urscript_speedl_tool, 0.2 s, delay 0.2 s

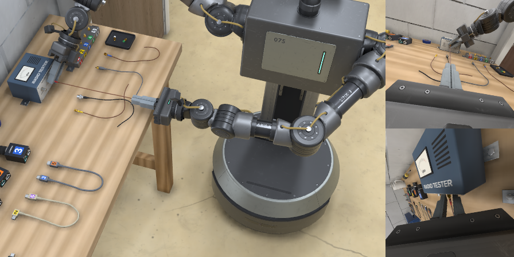R -433 1309 1175, -43 70 -57, 21 69 70, 15. L -167 1311 1093, -96 1 27, 27 1 96, 0. Camera 1358, 0 80 60, 100 0 0

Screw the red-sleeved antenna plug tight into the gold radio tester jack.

speedl(in_tool([0.006, -0.003, 0.000, -1.06, 0.02, -0.28]), a=5) # right
rq_move(221) # right
speedl(in_tool([0.000, 0.003, 0.002, 0.00, 0.00, 0.00]), a=5) # left
rq_move(248) # left
